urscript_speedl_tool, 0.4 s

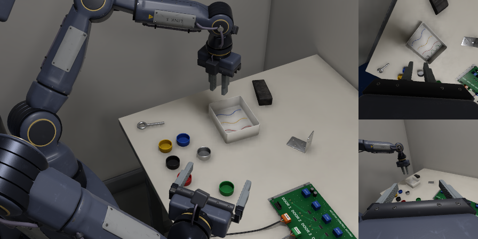R 52 754 607, 37 14 92, 93 4 -38, 110. L 84 894 1045, 2 100 -2, 82 -3 -57, 27. Camera 1049, -2 70 72, 100 3 0

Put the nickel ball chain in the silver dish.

speedl(in_tool([0.000, 0.000, 0.000, 0.00, 0.00, 0.00]), a=5) # right
rq_move(0) # right
speedl(in_tool([0.038, 0.066, 0.046, 0.00, -0.64, -0.32]), a=5) # left
rq_move(202) # left
